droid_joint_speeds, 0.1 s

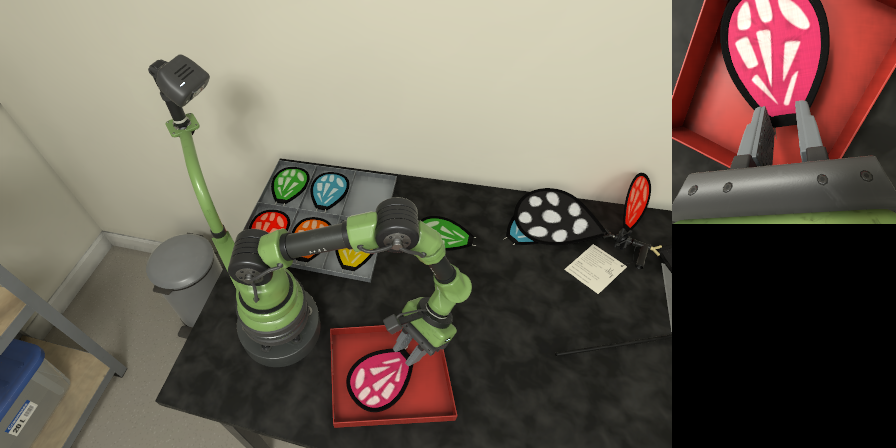R joints 33 64 91 -43 63 -37, 197 -204 45, -53 -6 -84, -12 99 0, 26. Camera -48 -457 868, 27 58 -77, 87 -50 -7

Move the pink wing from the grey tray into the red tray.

[0.00, 0.13, -0.08, 0.00, -0.05, 0.04, 0.79]
